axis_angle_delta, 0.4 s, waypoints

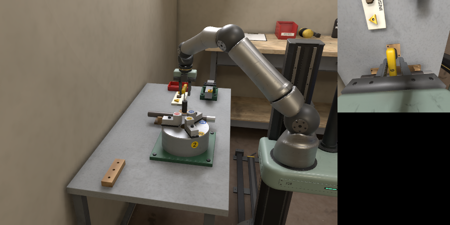R -340 -473 121, -3 0 -100, 0 100 0, 32. Base. Camera 1021 -273 677, -88 -18 -44, -20 98 0

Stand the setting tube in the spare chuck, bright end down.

position: 3.5 0.0 6.8; rotation: 0.06 0.42 -0.91 17.7; gripper: 4.6
base: 0.0 0.0 0.0
